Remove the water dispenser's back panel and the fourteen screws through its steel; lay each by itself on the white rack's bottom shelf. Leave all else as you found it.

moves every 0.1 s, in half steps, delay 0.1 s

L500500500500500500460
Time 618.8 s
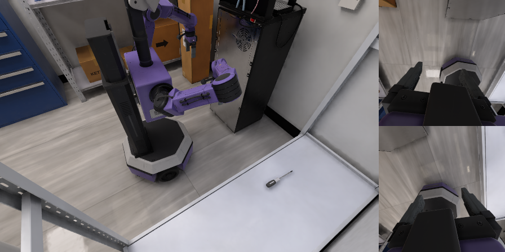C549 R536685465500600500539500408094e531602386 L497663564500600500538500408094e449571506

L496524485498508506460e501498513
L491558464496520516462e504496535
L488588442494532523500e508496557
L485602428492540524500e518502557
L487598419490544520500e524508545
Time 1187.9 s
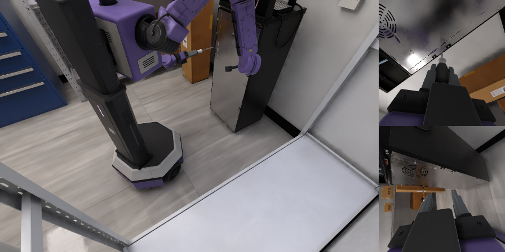C549 R570626465523550583539574445047e527521429 L505659561586500551464571561030e379632530

L498498499528500515500
L498498499561500534500e498500499
L500498500587500550500
L498498499607500560500e500500497
L500498500615500566500
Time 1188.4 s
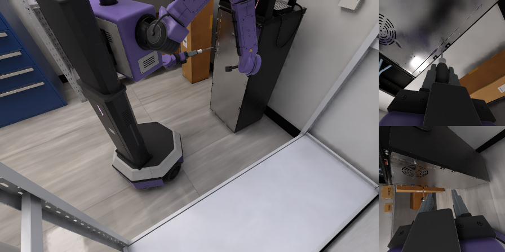C549 R570626465523550583539574445047e527521429 L505658561586500551456551574030e378632530

L500498500620500569500e500500500
L500498500620500569500
L500498500622500570500e500500500
L500498500622500570500
L500498500623500569500e500500500
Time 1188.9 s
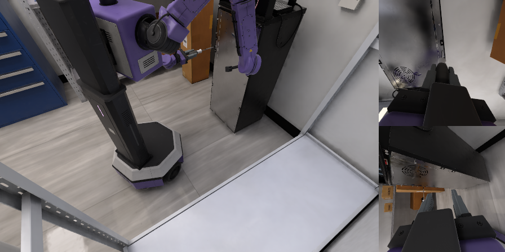C549 R570626465523550583539574445047e527521429 L505658561586500551453462579030e378632530

L500498500621500568500
L500498500620500569500e500500500
L500498500620500569500
L500498500620500569500e500500500
L502498501622500570500
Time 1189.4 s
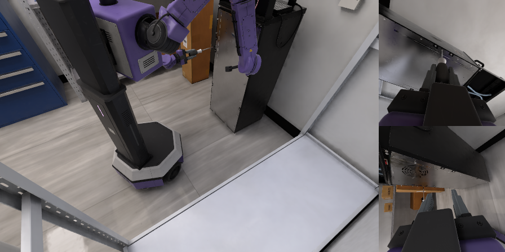C549 R570626465523550583539574445047e527521429 L505658561586500551484405527030e378631530

L502498501622500570500e500500500
L500498500623500569500
L500498500621500568500e500500500
L500498500621500568500
L500498500620500569500
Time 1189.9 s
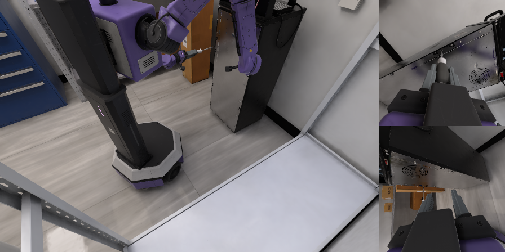C549 R570626465523550583539574445047e527521429 L505658561586500551534426442030e378631531

L501498498620500569500e502500501
L500498500622500570500
L500498500622500570500e501500498
L500498500622500570500
L500498500617500567500e502500501
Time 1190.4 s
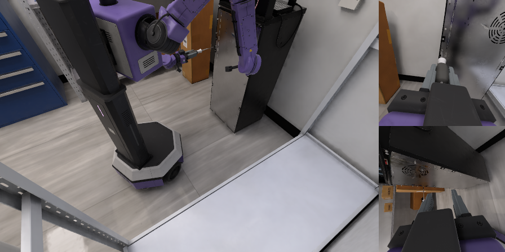C549 R570626465523550583539574445047e526521429 L505658561586500551551513415030e378631531

L503498502596500555500
L508498503571500539500
L506498502541500522500
L504498501
hold
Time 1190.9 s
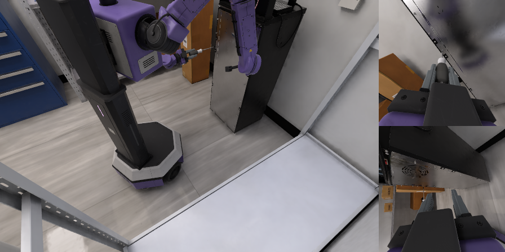C549 R570626465523550583539574445047e526521429 L505658561586500551534574443030e379631532

hold
hold
hold
L505498504460500476500e502502497
L506498505421500453500
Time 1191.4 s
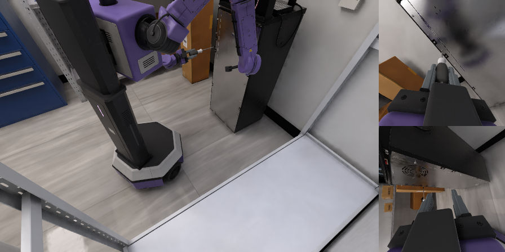C549 R570626465523550583539574445047e526521429 L505658561586500551533577445030e379631532

L506498505389500432500e504502495
L506498505374500424500e505502496
L506498505368500423500e504502495
L506498505368500423500e505500496
L508498503368500423500e504500498
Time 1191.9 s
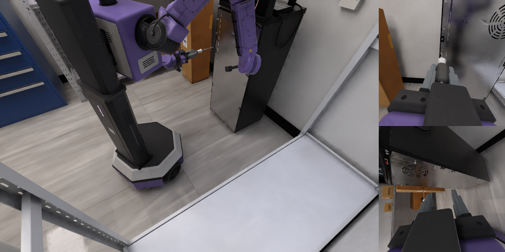C549 R570626465523550583539574445047e526521429 L505658561586500551551501414030e379631531

L508498503367500421500e504500498
L508498503367500421500e504502498
L506498505367502421500e504500498
L506498505367500421500e504500498
L508498503368500423500e504500498
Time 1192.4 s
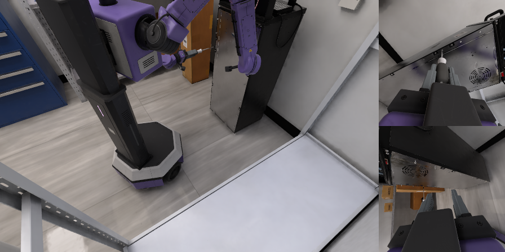C549 R570626465523550583539574445047e526521429 L505658561586500551527415455030e379631530

L508498503368500423500e506500499
L508498503367500421500e506500499
L508498503367500421500e506500499
L506498505367500421500e504500498
L508498503367500421500e504500498
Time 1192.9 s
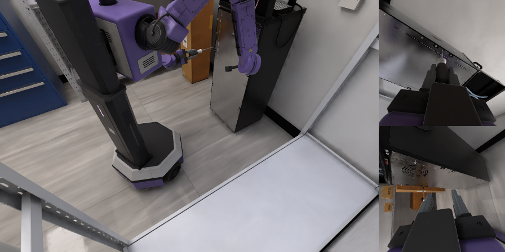C549 R570626465523550583539574445047e527521429 L505658561586500551477411539030e379632530

L506498505367500421500e504500498
L508498503367500421500e506500499
L506498505368500423500e506500499
L508498503368500423500e506500499
L508498503368500423500e506500499
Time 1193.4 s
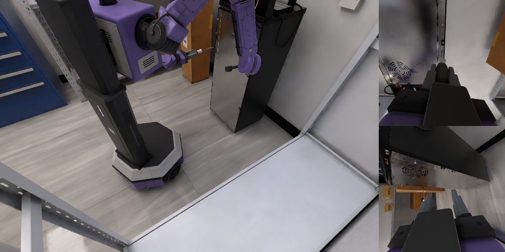C549 R570626465523550583539574445047e527521429 L505658561586500551449493586030e378632530

L508498503367500421500e506500499
L506498502374500424500e504500498
L502498501414500448500
L497496498460500476500
L497496498502500501500
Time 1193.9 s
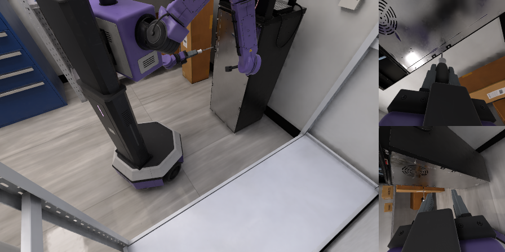C549 R570626465523550583539574445047e527521429 L505659561586500551465574558030e378632529

L498498499530500517500
L498498499561500534500e500500500
L500498500588500549500
L500498500607500560500e498502499
L500498500617500567500
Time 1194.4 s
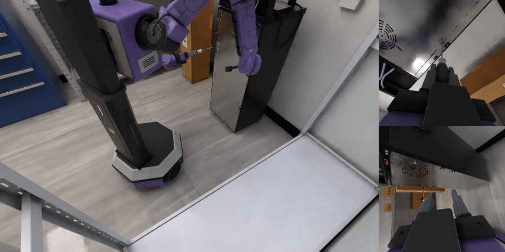C549 R570626465523550583539574445047e527521429 L505658561586500551454544577030e378632530

L500498500620500569500e500500500
L500498500620500569500
L500498500621500568500e500500500
L500498500621500568500
L500498500623500569500
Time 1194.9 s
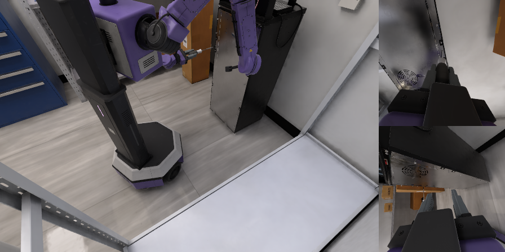C549 R570626465523550583539574445047e527521429 L505658561586500551455453576030e378632530

L500498500622500570500e500500500
L500498500622500570500
L500498500620500569500e500500497
L500498500621500568500
L500498500621500568500e500500500
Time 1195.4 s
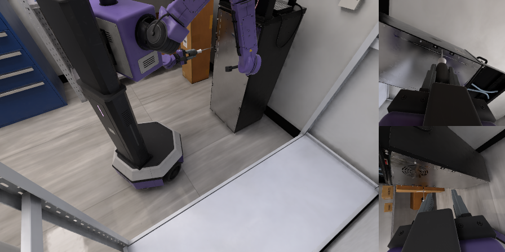C549 R570626465523550583539574445047e526521429 L505658561586500551494401510030e378631530

L500498500621500568500
L500498500622500570500
L500498500622500570500e502498501
L500498500622500570500
L500498500620500569500e501500498
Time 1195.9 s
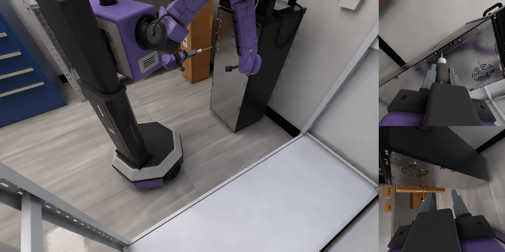C549 R570626465523550583539574445047e526521429 L505658561586500551535427442030e378631531

L500498500620500569500
L500498500620500569500e500500500
L500498500621500568500
L500498500621500568500e500500500
L502498501617500567500
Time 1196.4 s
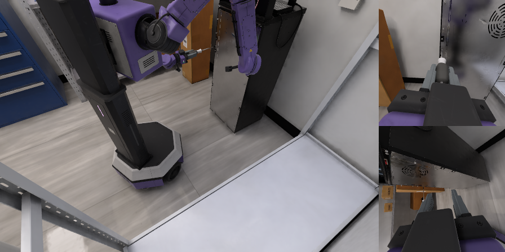C549 R570626465523550583539574445047e527521429 L505658561586500551550522416030e378631531

L504498501596500555500
L506498502571500539500
L506498502541500522500
hold
L503498502508500503500
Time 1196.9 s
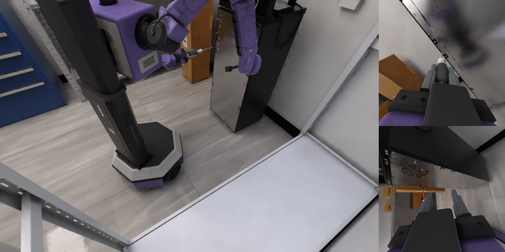C549 R570626465523550583539574445047e527521429 L505658561586500551534575443030e379630532

hold
hold
hold
L506498502460500476500e504504495
L508498503421500453500
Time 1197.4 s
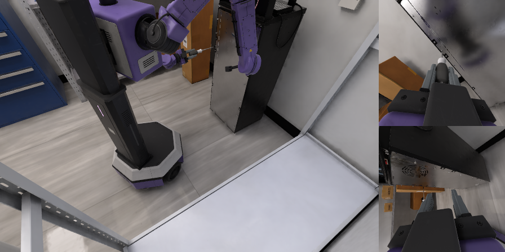C549 R570626465523550583539574445047e527521429 L505658561586500551533576445029e379630532

L508498503387500434500e505504494
L506498505376500426500e504502495
L506498505371502422500e504502495
L506498505368500423500e504502498
L506496505367500421500e504502498
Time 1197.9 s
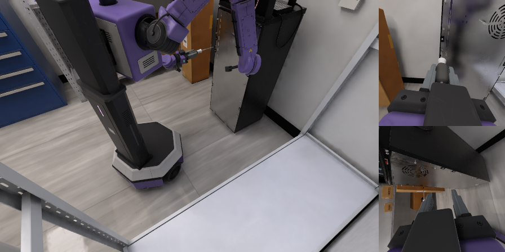C549 R570626465523550583539574445047e527521429 L505659561586500551551502414030e379631531

L508496503367500421500e504500498
L506498505367500421500e504500498
L506498505367500421500e504500498
L506498505368500420500e504500498
L508498503370500421500e506500499
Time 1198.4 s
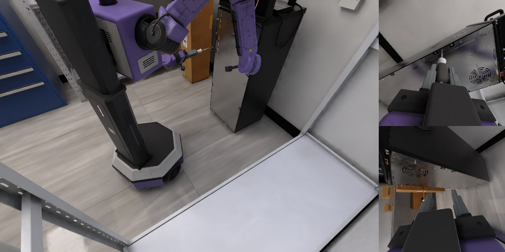C549 R570626465523550583539574445047e527521429 L505658561586500551527415455030e378631530

L508498503370500421500e506500499
L508498503368500423500e504500498
L508498503367500421500e504500498
L508498503367500421500e504500498
L508498503367500421500e504500498
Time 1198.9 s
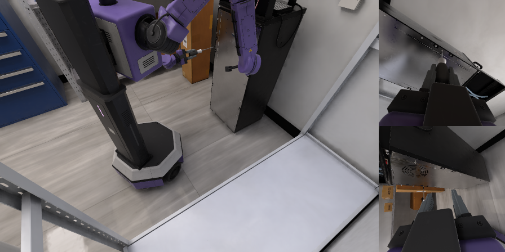C549 R570626465523550583539574445047e527521429 L505658561586500551477411539030e378632530

L506498505367500421500e504500498
L506498505367500421500e504500498
L506498505367500421500e506500499
L508498503368500423500e506500499
L508498503368500423500e506500499
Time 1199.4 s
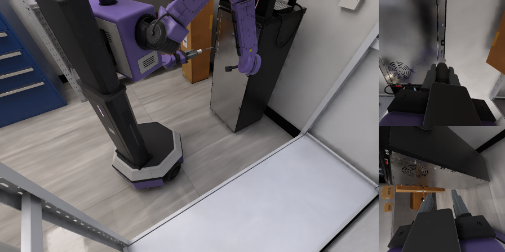C549 R570626465523550583539574445047e527521429 L505658561586500551450483585030e378632530

L508498503367500421500e506500499
L505498504376500426500e504500498
L502498501414500448500
L497496498460500476500
L497496498502500501500
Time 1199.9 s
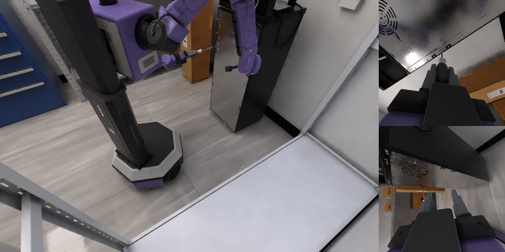C549 R570626465523550583539574445047e527521429 L505659561586500551465573559030e378632529

L498498499530500517500
L498498499561500534500e500500500
L500498500588500549500
L500498500607500560500e498502499
L500498500615500566500
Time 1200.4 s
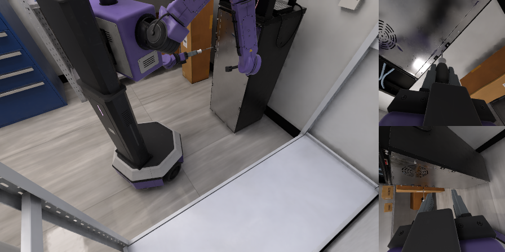C549 R570626465523550583539574445047e527521429 L505658561586500551456551574030e378632530

L500498500620500569500
L500498500620500569500e502500501
L500498500623500569500
L500498500621500568500e501500498
L500498500622500570500
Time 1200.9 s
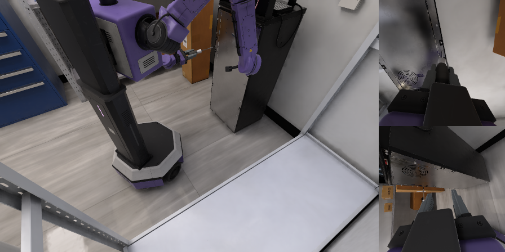C549 R570626465523550583539574445047e527521429 L504658561586500551455453576030e377632530

L500498500620500569500e500500500
L500498500622500570500
L500498500620500569500e500500500
L500498500621500568500
L500498500621500568500e501500498
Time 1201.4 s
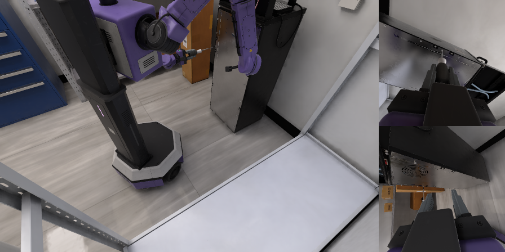C549 R570626465523550583539574445047e527521429 L504658561586500551489402518030e378631530

L500498500623500569500
L500498500622500570500
L500498500622500570500e502500501
L500498500620500569500
L500498500620500569500e501502498
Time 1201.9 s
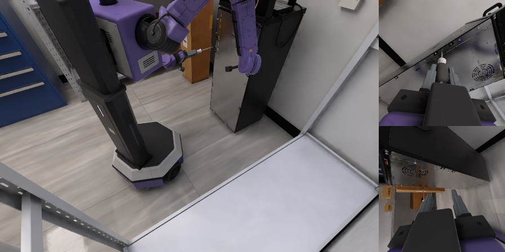C549 R570626465523550583539574445047e527521429 L504658561586500551538433436030e378631531

L500498500620500569500
L500498500621500568500e500500500
L500498500623500569500
L500498500623500569500
L501498498617500567500e502498501
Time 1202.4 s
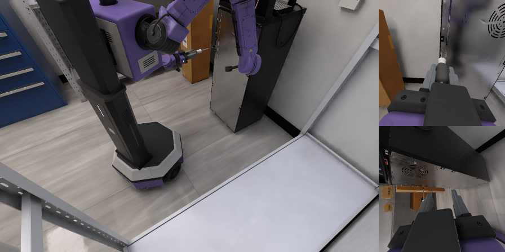C549 R570626465523550583539574445047e527521429 L504658561586500551550523416030e378631531

L504498501596500555500
L508498503569500537500
L506498502541500522500
L503498502
hold
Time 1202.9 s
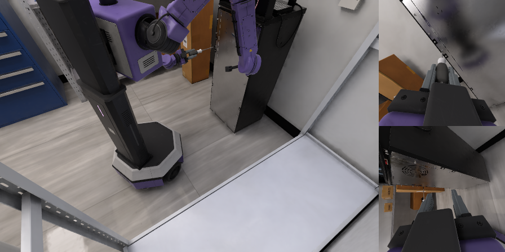C549 R570626465523550583539574445047e527521429 L505658561586500551534575444029e378630531

L503498502
hold
hold
L505498504460500476500e504502498
L508498503421500453500
L506498502389500432500e505504496
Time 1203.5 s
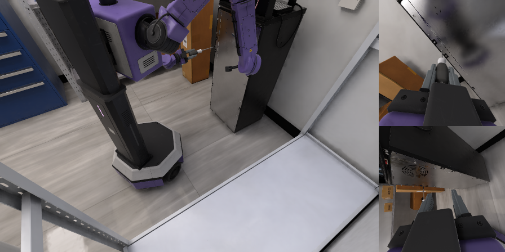C549 R570626465523550583539574445047e527521429 L505658561586500551534574442029e378630532

L506498505376500426500
L506498505371502422500e502502497
L506498505368502423500e502502497
L506498505367502421500e504502495
L508498503367500421500e504500498
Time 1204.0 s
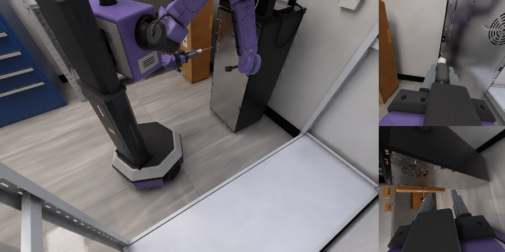C549 R570626465523550583539574445047e526521429 L505659561586500551551491414029e378631531

L508498503367500421500e504500498
L508498503367500421500e504500498
L506498505367502421500e504500498
L506498505368502423500e503500500
L506498505368500423500e504500501
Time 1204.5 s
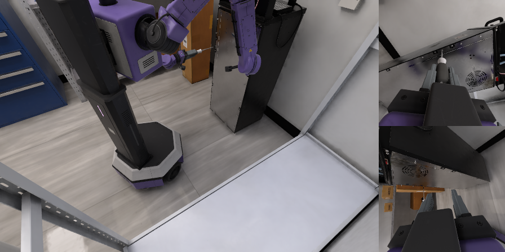C549 R570626465523550583539574445047e527521429 L505658561586500551522410463029e378631530

L508498503368500423500e506500499
L508498503367500421500e506500499
L508498503367500421500e506500499
L506498505367500421500e506500499
L506498505368502423500e504500501
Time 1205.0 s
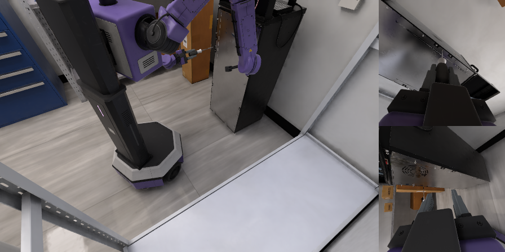C549 R570626465523550583539574445047e527521429 L505658561586500551472416547030e378632530

L506498505368502423500e506500499
L508498503368500423500e506500499
L508498503367500421500e506500499
L508498503367500421500e506500499
L506498505367500421500e504500501
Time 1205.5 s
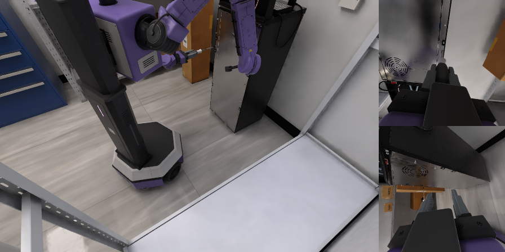C549 R570626465523550583539574445047e527521429 L505658561586500551449503586030e378632530

L505498504376500426500e504500501
L502498501414500448500
L497498498460500476500
L497498498502500501500
L498498499530500517500
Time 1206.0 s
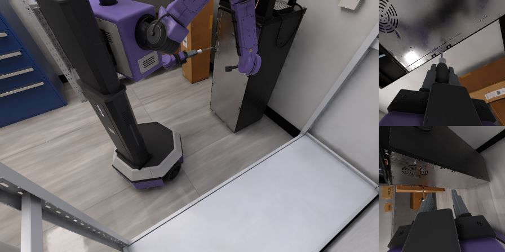C549 R570626465523550583539574445047e526521429 L505658561586500551466574557030e378632530

L498498499561500534500e498500499
L500498500587500550500
L500498500606500562500e498500499
L500498500617500567500
L500498500620502569500e500500500
